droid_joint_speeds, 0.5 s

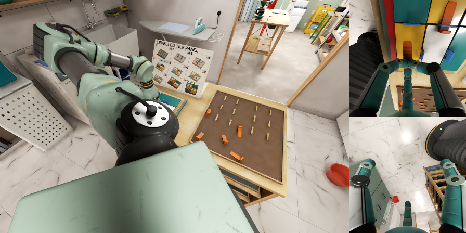R joints -9 101 12 114 -113 107 82, 344 -476 267, 0 0 -100, 0 100 0, 142, tips 0 -82 147, 71 41 147, -71 41 147. L joints 72 123 -106 111 -103 64 43, 107 605 96, 6 -7 -100, 24 97 -5, 2, tips 0 8 145, 6 -2 145, -11 -6 146. Torso joints 492. Base. Head 71 50. Camera 47 73 644, 21 61 -76, 95 -33 0

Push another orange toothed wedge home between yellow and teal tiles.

[0.00, 0.00, 0.00, 0.00, 0.00, 0.00, 0.00, 0.00, 0.000, 0.000, 0.000, 0.000, 0.000, 0.000, 0.000, 0.000, 0.000, 0.00, 0.01, -0.04, -0.08, 0.06, -0.02, -0.11, 0.99, 0.000, 0.000, 0.000, 0.001, 0.018, -0.006, 0.003, -0.009, 0.004, 0.000, 0.000, 0.000, 0.000, 0.00, 0.00]
